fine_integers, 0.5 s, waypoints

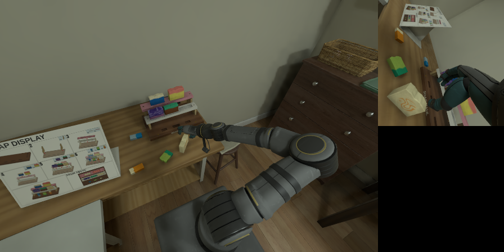R 475 -65 114, 45 3 -89, 63 70 34, 43, tips 12 12 104, 20 67 105, 6 67 105. Base. Camera 11 126 735, 61 -28 -74, -41 -91 0
47474,-6508,11360,10438,25001,2868,4304,1237,1160,10436,1997,6734,10547,566,6716,10479,0,0,0

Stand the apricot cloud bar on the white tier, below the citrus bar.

48493,-6328,7226,10359,25074,2899,4278,1249,1134,10436,1992,6702,10512,562,6722,10474,-13,0,0
